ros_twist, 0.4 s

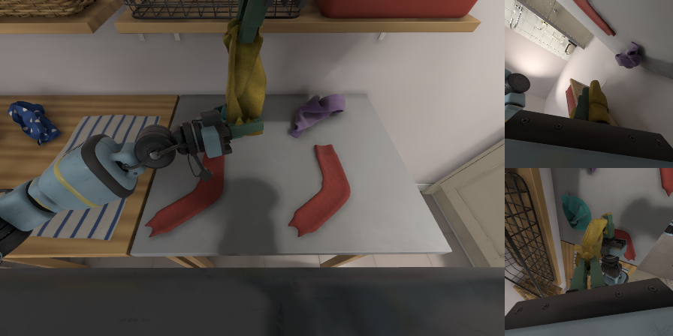R 492 8 357, 34 30 -89, -84 -32 -43, 7. L 508 -10 166, 34 -94 -6, 87 34 -36, 4. Base. Head 0 56. Camera 189 0 468, 56 0 -83, 0 -100 0

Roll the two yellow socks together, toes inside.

right_twist: {linear: {x: -0.002, y: 0.000, z: -0.037}, angular: {x: 0.05, y: 0.07, z: 0.01}}
right_gripper: {position: 0.007}
left_twist: {linear: {x: 0.000, y: 0.000, z: 0.001}, angular: {x: -0.62, y: 1.71, z: 0.10}}
left_gripper: {position: 0.000}
cmd_vel: {linear: {x: 0.000, y: 0.000}, angular: {z: 0.000}}
head: {pan: 0.00, tilt: 0.00}
